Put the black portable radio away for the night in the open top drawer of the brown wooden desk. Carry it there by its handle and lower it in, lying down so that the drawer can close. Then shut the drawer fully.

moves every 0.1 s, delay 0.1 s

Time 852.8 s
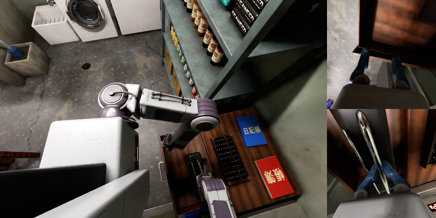C568 R553693228517599504596483522000e537589193 L507703271500600500521500402050e530590283

R507513502 L496532496
R505510501 L495528497
R503508500 L494524498
R502506500 L495519499
R500506502 L496513499
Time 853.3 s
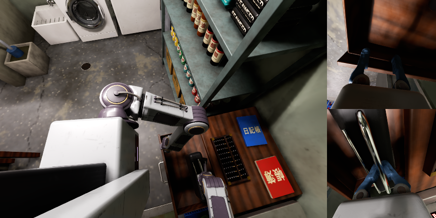C568 R556700228517598503596482522000e536596195 L505715269500600501522501402050e527605283

L497507501
R500506502
hold
hold
hold
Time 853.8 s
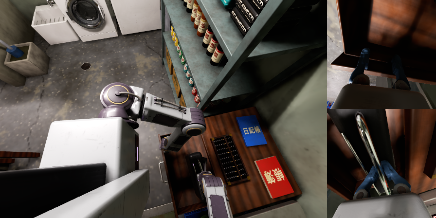C568 R556701228517598504596482521000e535597195 L503719269500600500522500402050e525609282

R490502497501500497500
R480500495502500494500
R470499493502500491500
R464500491502500490500 L499500500
R461502491502500491500e500506495
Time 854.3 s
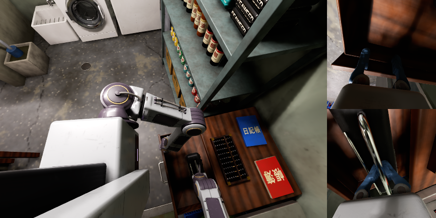C568 R549701227525597506594474521000e536596194 L503719269500600500522500402050e525609282

R461505491502500492500
R463507492
R465508492501500497500
R469509493
R473510494500500499500
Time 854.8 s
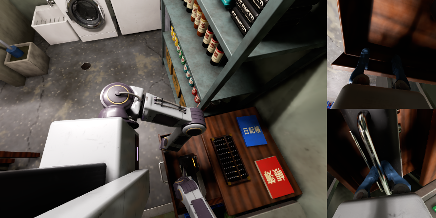C568 R533703223535593508591465520000e535600193 L503719269500600500522500402050e526609282

R476511495
R479512495
R486513497
R493515498e495514499
R502516500
